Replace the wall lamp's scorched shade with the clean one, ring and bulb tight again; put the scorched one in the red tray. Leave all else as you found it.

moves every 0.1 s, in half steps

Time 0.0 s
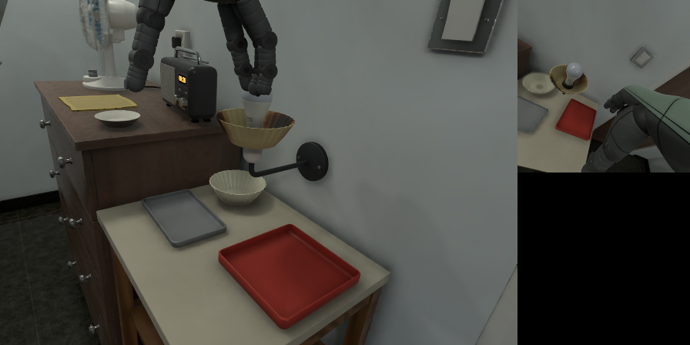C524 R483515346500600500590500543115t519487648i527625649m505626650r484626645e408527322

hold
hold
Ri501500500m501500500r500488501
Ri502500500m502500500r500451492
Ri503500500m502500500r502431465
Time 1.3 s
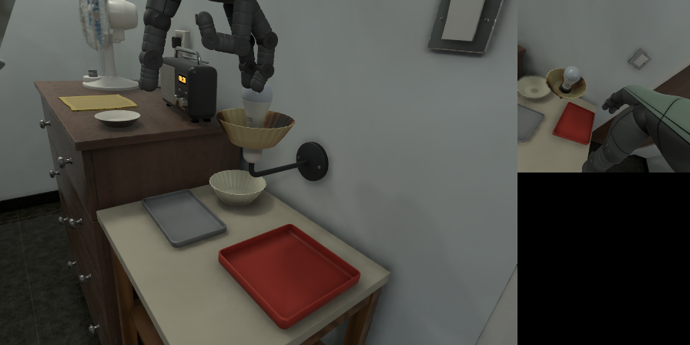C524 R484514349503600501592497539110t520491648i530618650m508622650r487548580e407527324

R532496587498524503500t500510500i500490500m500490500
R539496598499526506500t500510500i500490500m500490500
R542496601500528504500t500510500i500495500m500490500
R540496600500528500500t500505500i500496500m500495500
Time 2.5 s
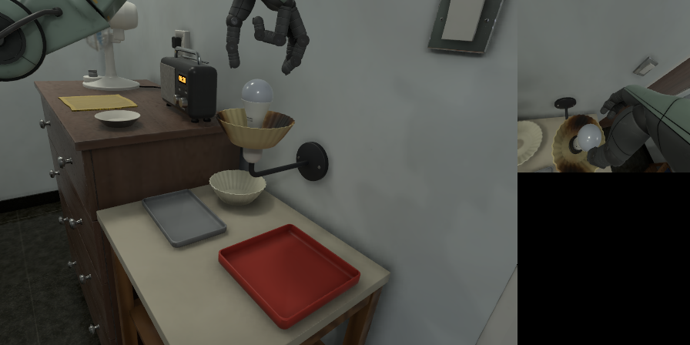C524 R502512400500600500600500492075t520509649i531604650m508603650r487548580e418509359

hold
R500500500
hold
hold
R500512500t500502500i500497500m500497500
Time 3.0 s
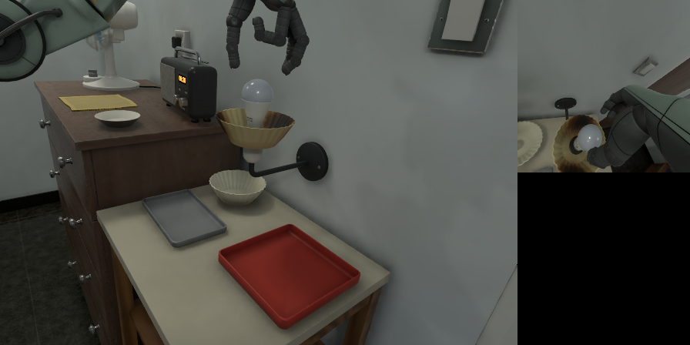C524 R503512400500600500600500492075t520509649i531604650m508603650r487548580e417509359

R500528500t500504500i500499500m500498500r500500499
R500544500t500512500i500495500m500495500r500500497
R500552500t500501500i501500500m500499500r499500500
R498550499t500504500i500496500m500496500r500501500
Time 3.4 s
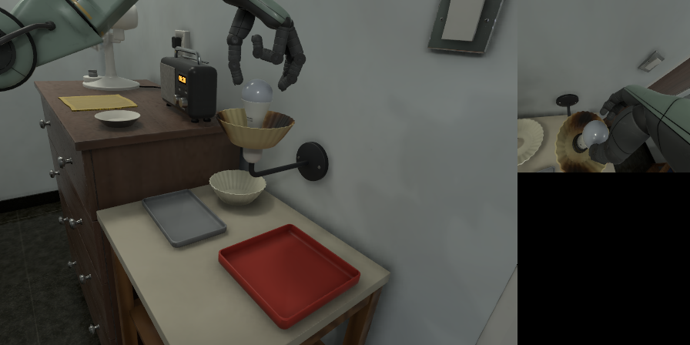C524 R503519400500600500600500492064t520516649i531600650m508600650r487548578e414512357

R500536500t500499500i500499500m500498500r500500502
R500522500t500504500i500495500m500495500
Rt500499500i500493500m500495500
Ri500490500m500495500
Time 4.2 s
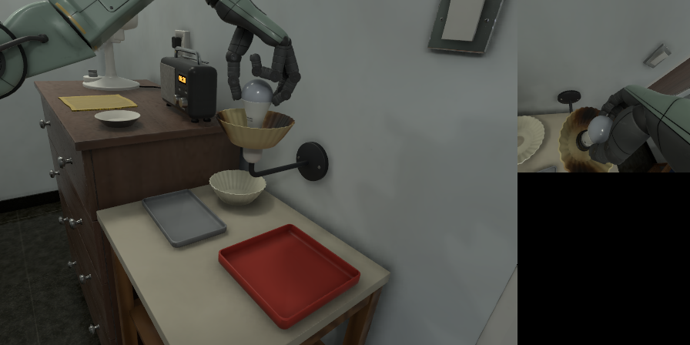C524 R503527400500600500600500492054t519517649i531590650m508591650r487548579e413515355

Rt501522496i499490498m500491497
Rr500500496
Rt502522496i499487498m500488497r500500497
Rr500500497
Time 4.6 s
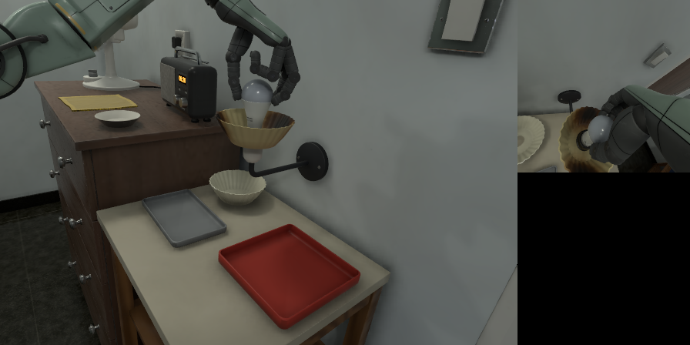C524 R502527400500600500600500492052t520518648i531589650m508590649r487548574e412515355

Ri499488498r500501497
R502496501
Rr500501497
hold
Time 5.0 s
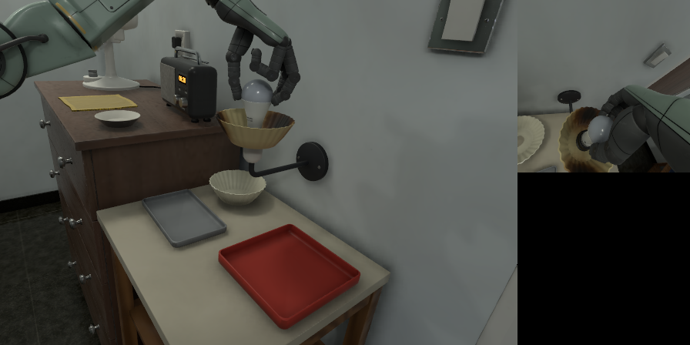C524 R503527400500600500600500492052t520518649i531589650m508590649r487549570e413514355

Rt501523496m500490498r500501497
R500496500501498498500
R500496500501488498500
R503496499500476500500r500502499
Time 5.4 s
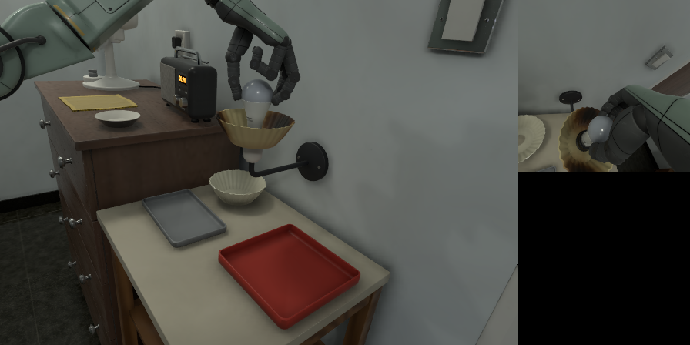C524 R503527400500600500600500498052t520518649i531589650m508589650r487550568e412515355

R503498499500468500500
R500498500500464500500
R500496500500464500500
R501498498502462501500
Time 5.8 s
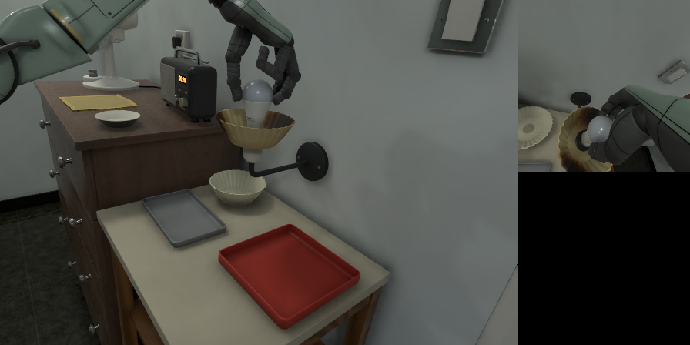C524 R503527400500600499597500524052t521518649i531589650m508589650r487552567e413516351

R500496500502462501500
R501496498501464498500
R501496498501468498500
R501496498502474501500
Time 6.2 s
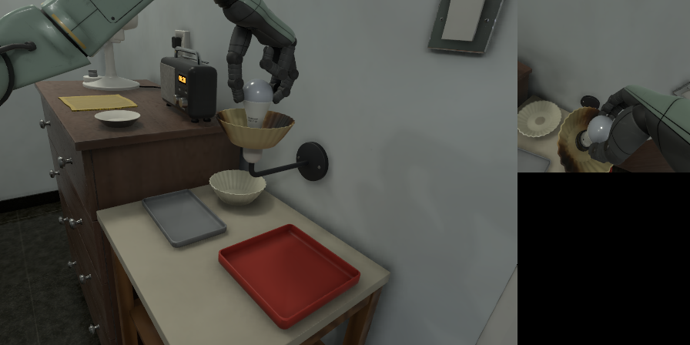C524 R503526400501600500588500548052t521518649i531589650m508589650r487552567e415517347

R503494499502486501500t498523496i499489498
R501494498500496500500
R498494499500502500500
R499490502t501522497i498490498
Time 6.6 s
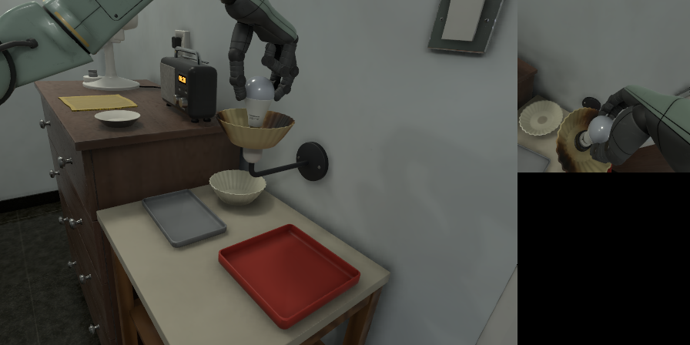C524 R503525400500600500586500551052t518518648i532589650m508590650r487552567e416516347

R500484500500502500500
R500478500
R500472500t502521497
R500470500
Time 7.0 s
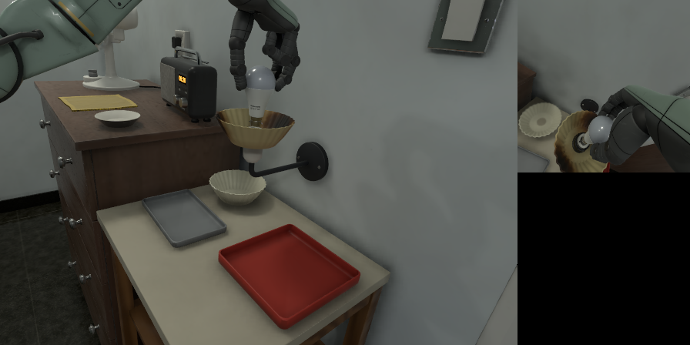C524 R503521400500600500586500550052t518518649i531589650m508590650r487552567e418514348

R500474500
R500480500
R500488500
R500492500t503522497
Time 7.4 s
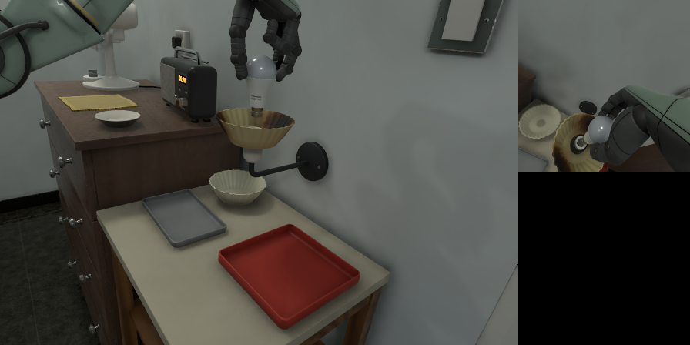C524 R503516400500600500586499550052t518518649i531589650m508590650r487552567e419512349

hold
hold
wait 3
R498502499
hold
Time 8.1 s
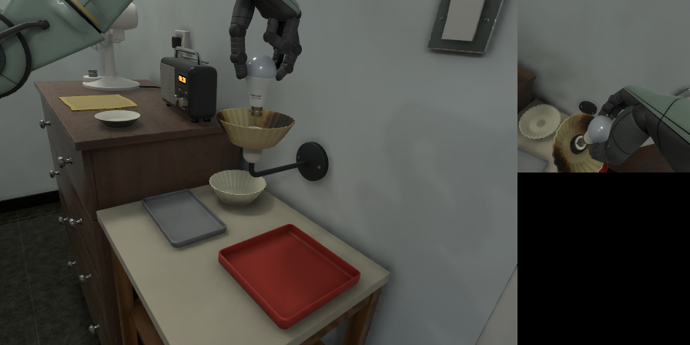C524 R503516400500600500586500550052t520518649i531589650m508590650r487552567e419512349

hold
R498496499
R495476502
R488456505500502500500
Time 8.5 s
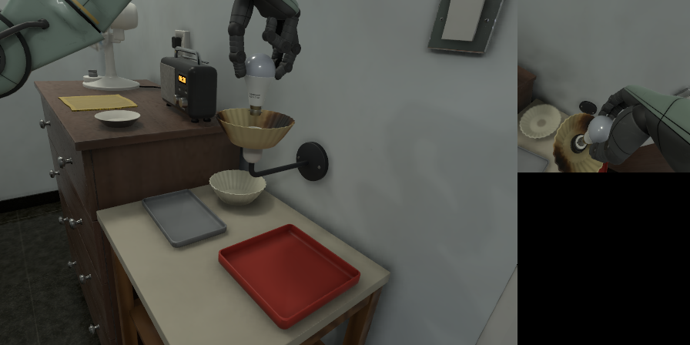C524 R502514400500600500586500550052t520518649i531589650m508590650r487552567e420512349

R469450510
R445460517499502502500
R424484526
R412512531500502500500
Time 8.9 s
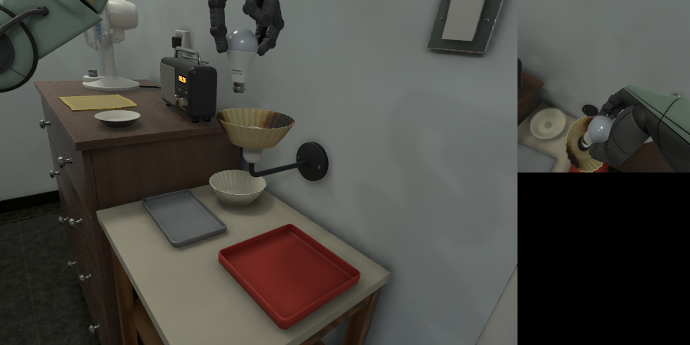C524 R494506402500600500587499549052t520518649i531589650m508590650r487552567e417512353

R412538533
R422556532499502502500
R437572531499504502500
R450584532
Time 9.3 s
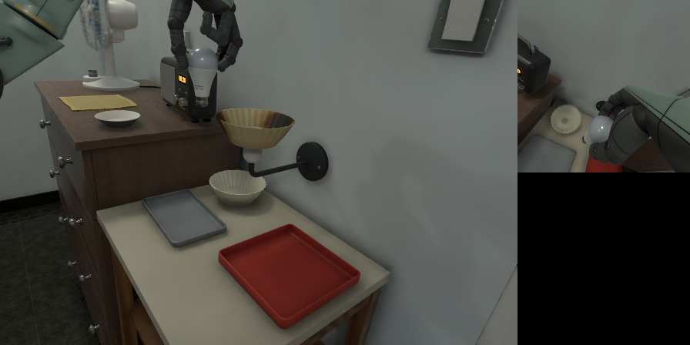C524 R474517410501600500588499547052t520518649i531589650m508590650r487552567e403522353

R461590529499502502500
R467594525
R475596525500502500500
R480596523
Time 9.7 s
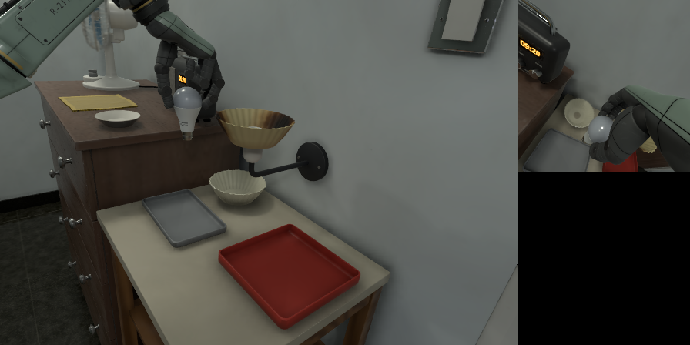C524 R466538416500600499589500546052t520518649i531589650m508590650r487552567e391529349

R483596522502502501500
R483598522502502501500
R484598521501502498500
R484598521501502498500
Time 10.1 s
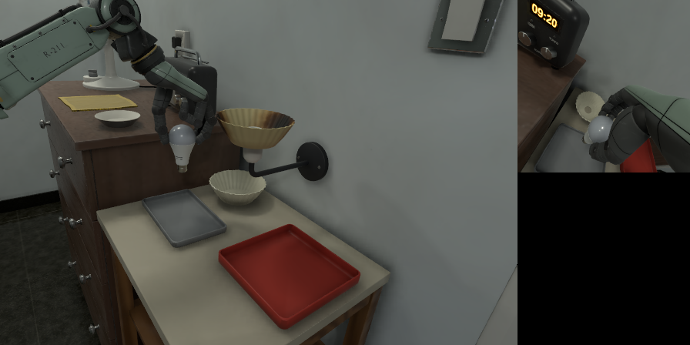C524 R463560421500600499590500544052t520518649i531589650m508590650r487552567e383533345

R486594517
R490588513501502498500
R494572506
R499552502
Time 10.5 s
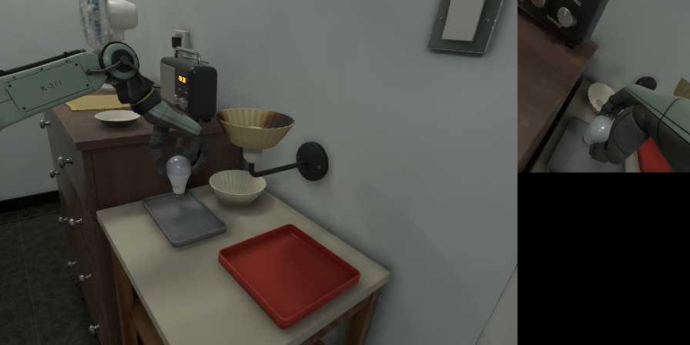C524 R460579424500600499590500543052t520518649i531589650m508590650r487552567e380535342

R500532500
R501520498
R500510500
hold
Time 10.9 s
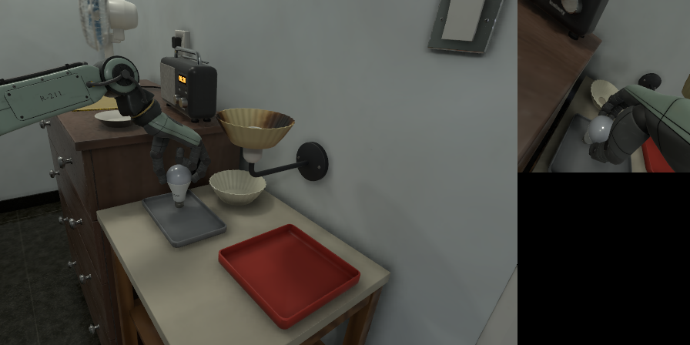C524 R460583424501600500590499543052t520518649i531589650m508589650r487552567e379535342

hold
R501504498499500502500
R501502498
R501502498
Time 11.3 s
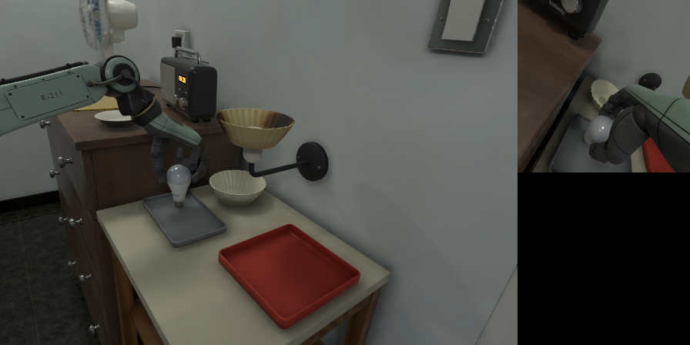C524 R460583424500600500590500543052t520518649i531589650m508589650r487552567e379535342

Rt501517498i499492499m500492498
Rt500506500i500497500m500497500
Rt500499500i500501500m500501500
hold
Ri500501500m500501500
Rt500499500i500501500m500501500
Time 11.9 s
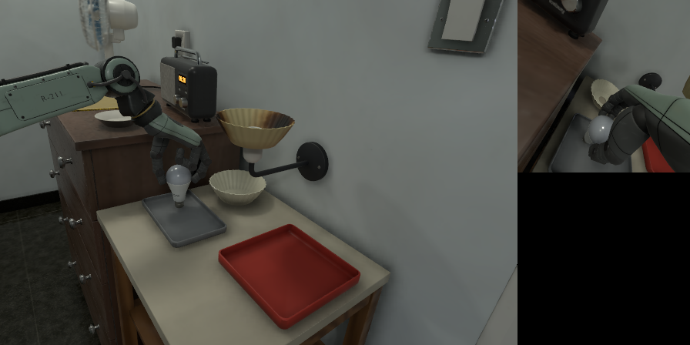C524 R460584424500600500590500543056t520516649i531591650m508591650r487552567e379535342

Rt500497500i500503500m500503500
Rt500494500i500508500m500508500r500498503
Rt500493500i500510500m500510500r500497507
Rt500497500m500507500r500497508
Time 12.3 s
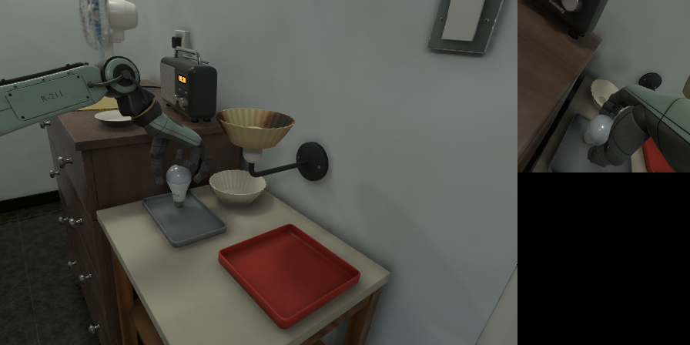C524 R460584424500600500590500543066t520512649i531597650m508597650r487551569e379535342

Rr500499507
Rt500501500r500500505
R500494500
R500474500r500500502
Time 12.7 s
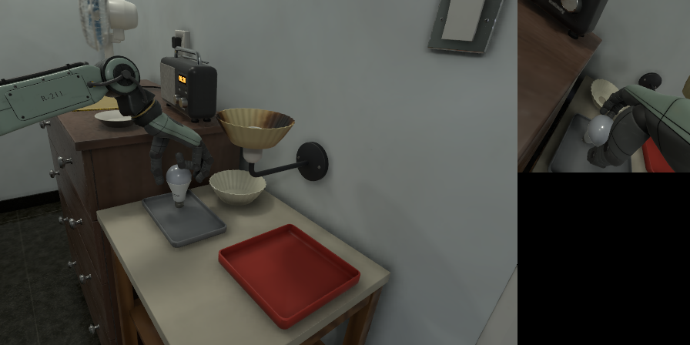C524 R460583424500600500590500543073t520510649i531602650m508602650r487549578e379535342

R500448500
R500422500
R503404499500498500500
R508394498500496500500
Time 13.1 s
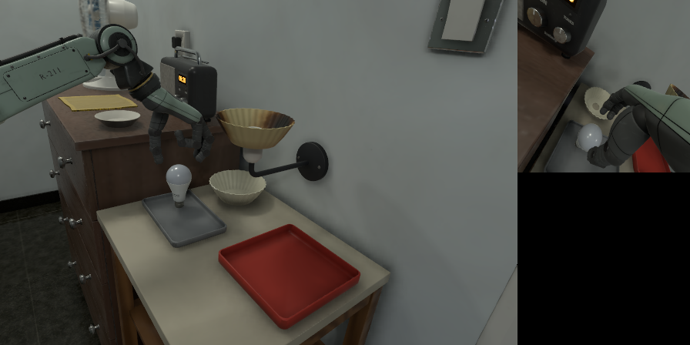C524 R460567424501600500590499544072t520510649i531602650m508602650r487549579e381534344

R512392495500494500500
R518392492499494502500
R525394489499494502500
R536396486
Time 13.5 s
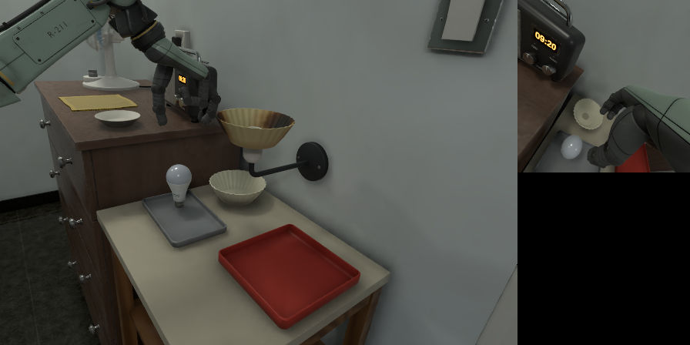C524 R464544422501600500588499547072t520510649i531602650m508602650r487549579e388530349

R545404482499496502500
R557420468499494502500
R570442452500494500500
R578470438500494500500
